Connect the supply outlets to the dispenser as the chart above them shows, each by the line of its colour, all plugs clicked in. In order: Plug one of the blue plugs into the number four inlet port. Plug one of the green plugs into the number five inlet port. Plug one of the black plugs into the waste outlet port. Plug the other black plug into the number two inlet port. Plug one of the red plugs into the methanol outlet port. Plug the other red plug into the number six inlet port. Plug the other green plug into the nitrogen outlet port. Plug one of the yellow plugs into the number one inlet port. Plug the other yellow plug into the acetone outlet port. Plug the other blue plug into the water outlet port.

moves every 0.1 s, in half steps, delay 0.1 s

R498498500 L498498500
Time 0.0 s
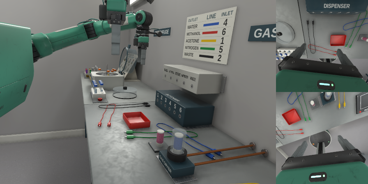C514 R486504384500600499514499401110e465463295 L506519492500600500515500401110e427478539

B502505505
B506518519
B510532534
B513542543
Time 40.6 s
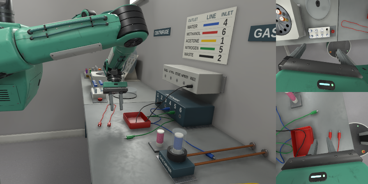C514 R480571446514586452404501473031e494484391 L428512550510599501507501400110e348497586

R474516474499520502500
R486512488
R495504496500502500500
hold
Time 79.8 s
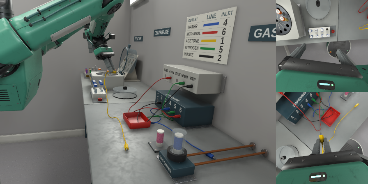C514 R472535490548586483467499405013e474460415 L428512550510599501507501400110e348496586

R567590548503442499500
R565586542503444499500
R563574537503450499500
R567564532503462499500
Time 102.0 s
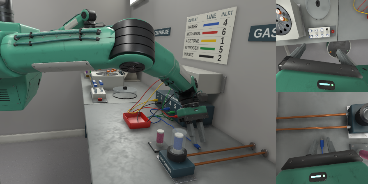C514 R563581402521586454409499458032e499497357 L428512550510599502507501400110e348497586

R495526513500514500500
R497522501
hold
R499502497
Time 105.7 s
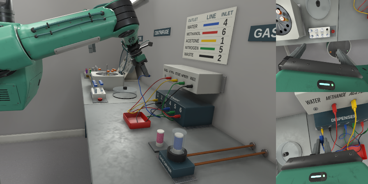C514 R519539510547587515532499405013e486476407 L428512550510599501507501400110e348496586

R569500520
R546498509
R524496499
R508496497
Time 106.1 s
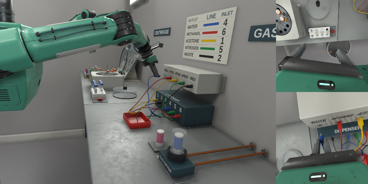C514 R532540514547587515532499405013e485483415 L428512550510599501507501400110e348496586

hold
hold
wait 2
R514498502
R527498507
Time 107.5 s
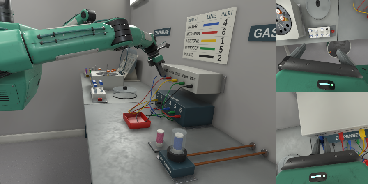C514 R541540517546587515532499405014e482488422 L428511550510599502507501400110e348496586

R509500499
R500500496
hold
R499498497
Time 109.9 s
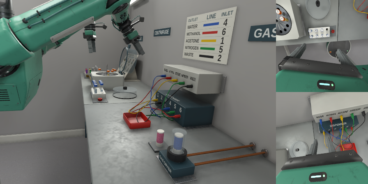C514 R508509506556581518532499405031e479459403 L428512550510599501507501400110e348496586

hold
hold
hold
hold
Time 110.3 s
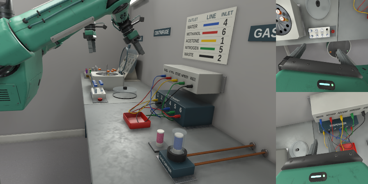C514 R508509506556581518532499405031e479459403 L428512550510599501507501400110e348496586

hold
hold
hold
hold
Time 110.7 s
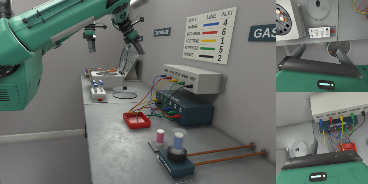C514 R508509506556581518532499405031e479459403 L428512550510599501507501400110e348496586

done
